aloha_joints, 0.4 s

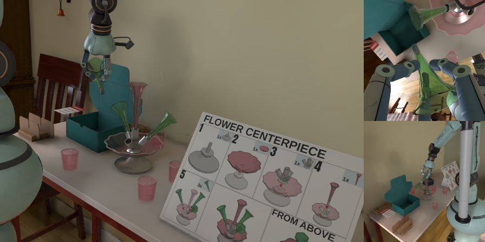R joints 12 -7 134 26 43 127, 335 3 1086, 17 25 -95, -89 -37 -26, 19, tips 0 -17 146, 15 9 146, -16 9 146. Torso joints 307. Base. Camera -356 -841 1306, 77 55 -31, 61 -79 9
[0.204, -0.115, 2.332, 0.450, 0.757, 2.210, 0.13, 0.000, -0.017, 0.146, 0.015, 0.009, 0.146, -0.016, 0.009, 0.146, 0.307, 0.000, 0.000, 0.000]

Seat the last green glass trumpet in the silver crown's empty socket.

[0.497, -0.054, 2.422, 0.615, 0.744, 2.090, 0.03, 0.000, -0.005, 0.140, 0.001, 0.001, 0.138, -0.002, 0.002, 0.139, 0.307, 0.000, 0.000, 0.000]
